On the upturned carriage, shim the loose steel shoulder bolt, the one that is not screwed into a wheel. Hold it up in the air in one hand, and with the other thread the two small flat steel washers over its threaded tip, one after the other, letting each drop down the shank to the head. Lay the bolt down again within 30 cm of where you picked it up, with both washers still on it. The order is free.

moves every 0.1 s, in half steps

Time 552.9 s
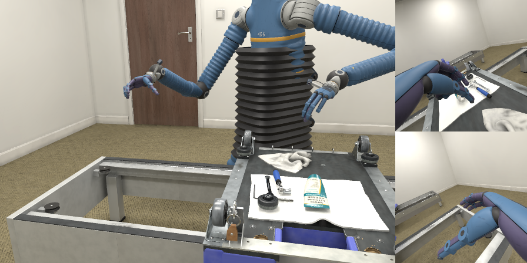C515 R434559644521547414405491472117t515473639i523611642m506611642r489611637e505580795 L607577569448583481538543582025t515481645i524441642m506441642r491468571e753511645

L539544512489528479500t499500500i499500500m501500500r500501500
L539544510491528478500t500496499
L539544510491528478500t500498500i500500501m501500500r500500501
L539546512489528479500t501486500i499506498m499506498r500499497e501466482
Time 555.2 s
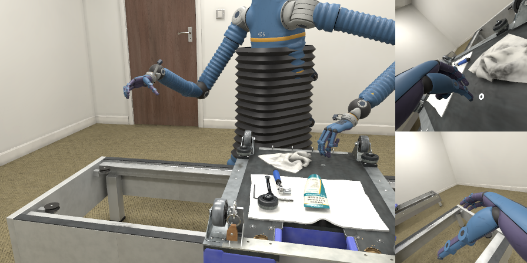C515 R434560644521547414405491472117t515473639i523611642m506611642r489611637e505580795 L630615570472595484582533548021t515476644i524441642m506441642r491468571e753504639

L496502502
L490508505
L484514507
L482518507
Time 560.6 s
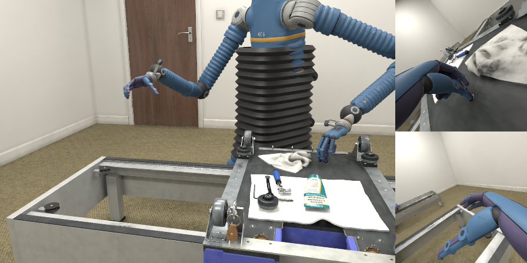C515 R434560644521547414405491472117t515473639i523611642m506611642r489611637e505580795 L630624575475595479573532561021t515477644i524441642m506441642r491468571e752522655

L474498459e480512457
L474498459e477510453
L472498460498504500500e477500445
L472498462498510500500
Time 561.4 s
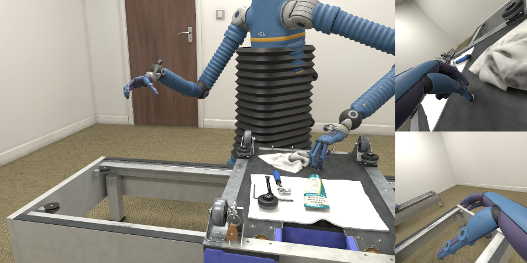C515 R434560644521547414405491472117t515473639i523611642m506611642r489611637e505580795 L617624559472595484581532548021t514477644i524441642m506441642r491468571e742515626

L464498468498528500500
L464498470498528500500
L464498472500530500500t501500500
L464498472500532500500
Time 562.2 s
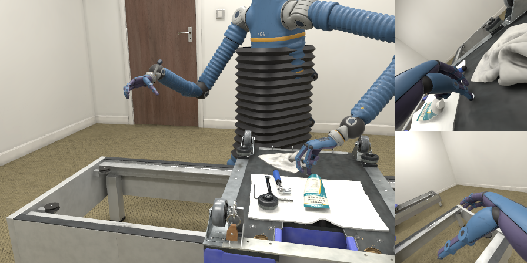C515 R434560644521547414405491472117t515473639i523611642m506611642r489611637e505580795 L601624549468595497594533507020t515476644i524441642m506441642r491468571e719498593

L473498489500532500500e448496459
L475498491500530500500t499501500e458516474
L476498495500530500500e465530484
L476498499500532500500
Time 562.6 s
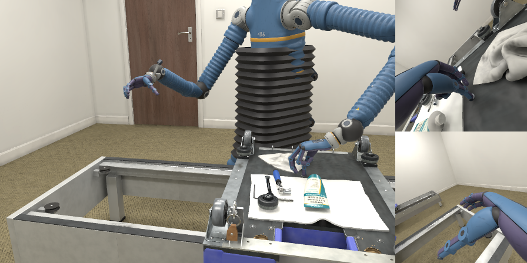C515 R434559644521547414405491472117t515473639i523611642m506611642r489611637e505580795 L596624547468595504594532486021t515476644i524441642m506441642r491468571e709498586

L478498503500532500500t499501500
L478498507502532500500
L477498511502534500500
L477498511500534502500
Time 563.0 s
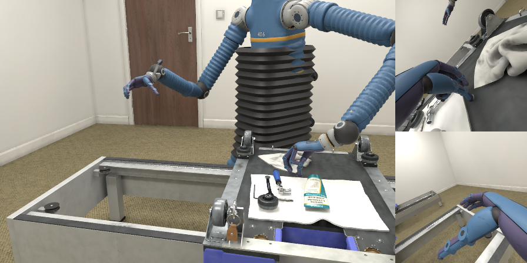C515 R434560644521547414405491472117t515473639i523611642m506611642r489611637e505580795 L591624548471595512587532464021t514477644i524441642m506441642r491468571e703503583

L479498511500532502500
L479498511500532500500
L475498513500532500500t500499500
L471498520500532500500
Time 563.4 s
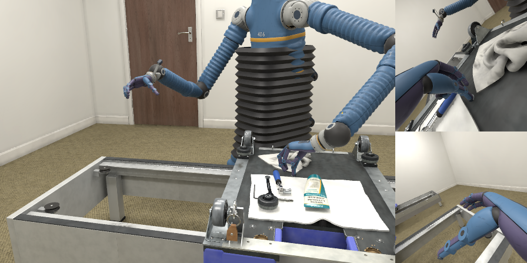C515 R434560644521547414405491472117t515473639i523611642m506611642r489611637e505580796 L586624550474595519576532444021t514477644i524441642m506441642r491468571e697511582

L468500530502526500500
L466498534502518500500t501500500
L466498538500512500500t501500500
L466498540500508500500
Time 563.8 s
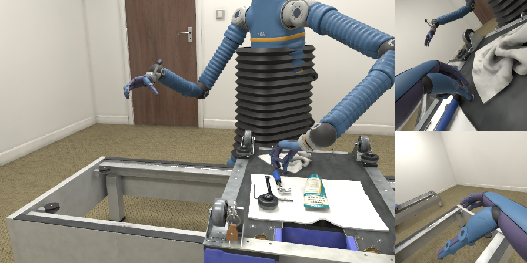C515 R434560644521547414405491472117t515473639i523611642m506611642r489611637e505580795 L580624556477595523567532433021t515476644i524441642m506441642r491468571e692517582

L468498542
L470498542500496500500
L474498544500490502500
L476498543500484502500
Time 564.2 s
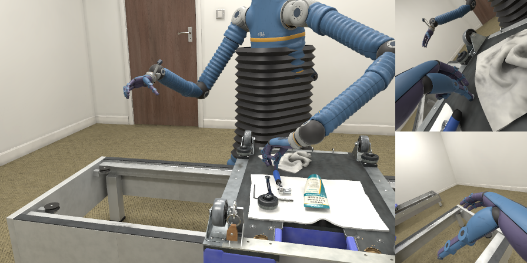C515 R434560644521547414405491472117t515473639i523611642m506611642r489611637e505580796 L573624565477595522568532434020t515476644i524441642m506441642r491468571e691517582

L476498543500480500500
L476498543502478500500
L476498543502478502500
L476498543500474502500
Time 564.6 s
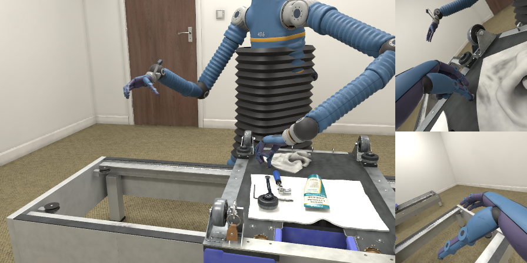C515 R434560644521547414405491472117t515473639i523611642m506611642r489611637e505580796 L568624573474595519578532446020t515476644i524441642m506441642r491468571e694516583

L478498539500472502500
L478498535500470502500
L478498529500470502500
L477498525500470500500
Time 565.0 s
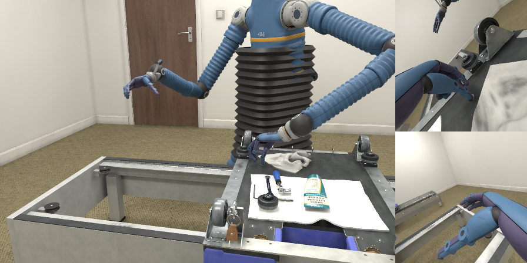C515 R434560644521547414405491472117t515473639i523611642m506611642r489611637e505580795 L562624580470595513587532464020t515476644i524441642m506441642r491468571e697514583

L475498519500478500500
L473498514498486502500t501501500
L476498509498492502500
L484498507500494502500
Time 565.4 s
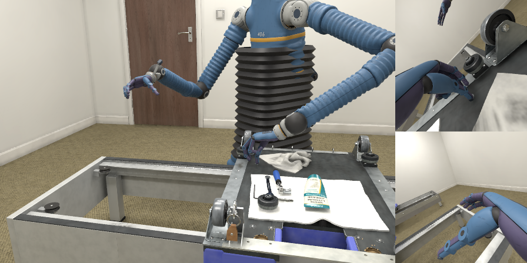C515 R434560644521547414405491472117t515473639i523611642m506611642r489611637e505580795 L557624583469595508591532475021t515476644i524441642m506441642r491468571e695514582

L490498505
hold
hold
hold
hold
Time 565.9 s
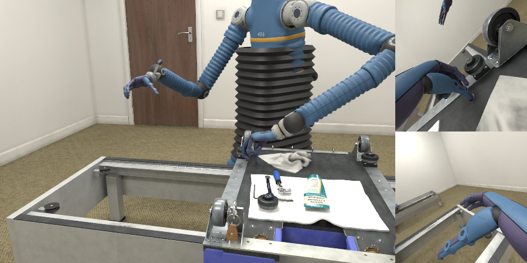C515 R434560644521547414405491472117t515473639i523611642m506611642r489611637e505580795 L556624583468594508591533476021t515476644i524441642m506441642r491468571e694514582

L500490500
L500484502500500498500
L498488502498500492500e485482485
L500492500495500486500e473474477
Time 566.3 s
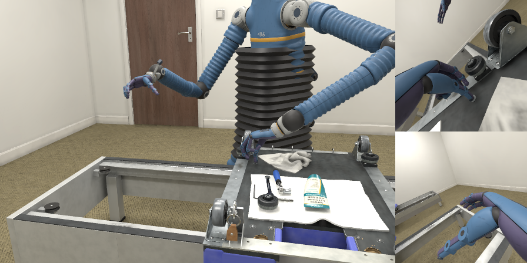C515 R434560644521547414405491472117t515473639i523611642m506611642r489611637e505580795 L556623583472596507593529476021t515476644i524441642m506441642r491468571e693511580

L502496502495500482500t499500500e466468474
L502494500495502478500
R500498504 L502498502495502478500
L504498500493500476500
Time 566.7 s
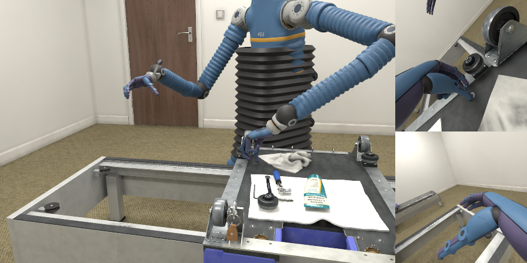C515 R434560644521547414405491472117t515473639i523611642m506611642r489611637e505580795 L557623583487599504596514474021t515476644i524441642m506440642r491468571e686504575

L504498502493498474500e480510495
R502496502 L502498500493498474500
L502500502495500476500
L500498502495500480500
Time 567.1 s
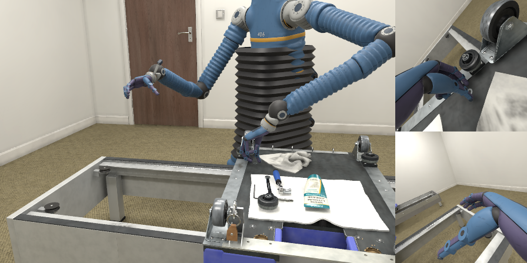C515 R434560644521547414405491472117t515473639i523611642m506611642r489611637e505580796 L559624583505600499597495474021t515476644i524441642m506440642r491468571e683505574

L500500502495500488500
R500496502 L502504500
L502506500
L500504502
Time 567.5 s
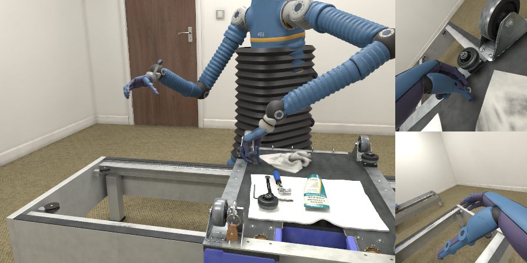C515 R434560644521547414405491472117t515473639i523611642m506611642r489611637e505580796 L559625582508600498596491475021t515476644i524441642m506440642r491468571e681507574

L500502502
hold
L502500502
Li500499501
hold
hold
L502502502i500498501
L502504502
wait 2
Lt500496500i500501501m500503500
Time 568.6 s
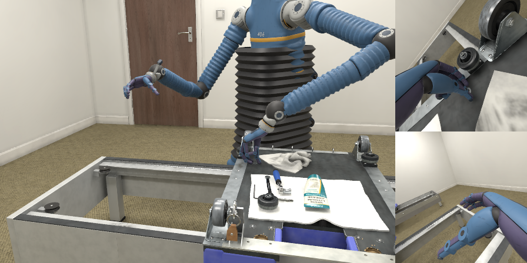C515 R434560644521547414405491472117t515473639i523611642m506611642r489611637e505580795 L559625582508600498596492475020t515476644i523442641m506441642r491468571e681507574

Lt500495500i500503501m500504500
hold
Lt500496499i500504500m500505500
Lt500496499i500504500
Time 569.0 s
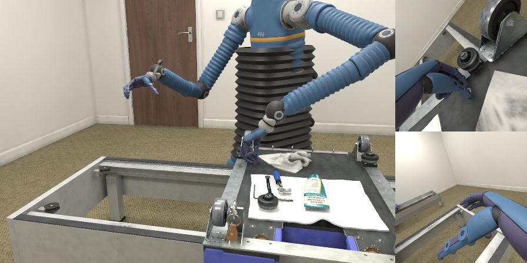C515 R434560644521547414405491472117t515473639i523611642m506611642r489611637e505580795 L559625582508600498596492475010t515471644i523446642m506446642r491468571e681507574

Lt500495499i500504500m500504500
Lt500495499i500503500m500505500
Lt500501500i500498501
Lt500498500i499500500m500501499r500500499
